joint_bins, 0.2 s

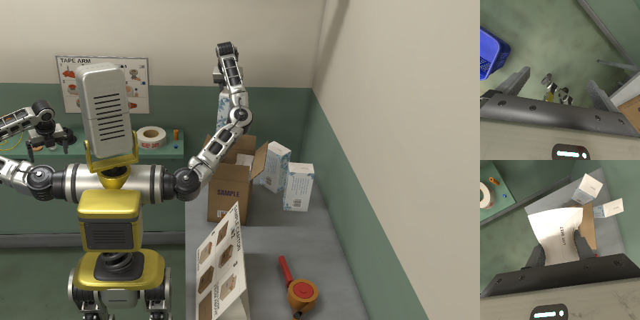R joints 121 40 -88 54 84 -111 20, 542 -386 550, 24 -15 -96, -19 -98 11, 49. L joints 113 74 -87 131 100 -104 88, 333 291 385, 18 11 -98, 50 -86 0, 110. Torso joints 476. Base. Camera -1164 -247 1400, 82 -10 -56, -7 -100 7

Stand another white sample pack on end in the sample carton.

128 128 128 128 128 128 128 111 128 128 128 128 128 128 128 255 128 128 128 128
